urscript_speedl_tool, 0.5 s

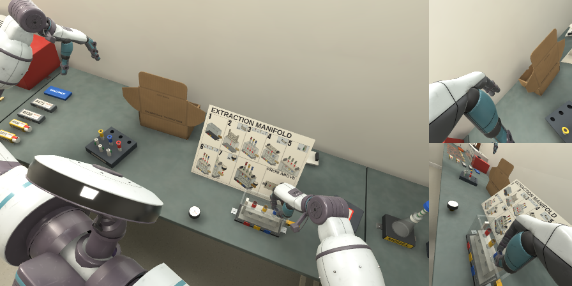R 329 937 513, -1 100 8, -43 -7 90, 2, tips 22 41 153, 24 72 155, 9 56 79. L -436 742 986, 0 100 0, -62 0 -79, 119, tips 21 14 152, 30 -130 154, 6 -130 154. Camera 1063, 8 76 65, 99 -11 0

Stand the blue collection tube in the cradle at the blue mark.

speedl(in_tool([0.000, 0.000, 0.000, 0.00, 0.00, 0.00]), a=5) # right
rq_move(236) # right
set_thumb([-0.001, -0.015, 0.002]) # right
set_index([-0.002, 0.015, 0.002]) # right
set_middle([0.000, 0.000, 0.000]) # right
speedl(in_tool([0.000, 0.000, 0.000, 0.00, 0.00, 0.00]), a=5) # left
rq_move(0) # left
set_thumb([0.000, 0.000, 0.000]) # left
set_index([0.000, 0.000, 0.000]) # left
set_middle([0.000, 0.000, 0.000]) # left
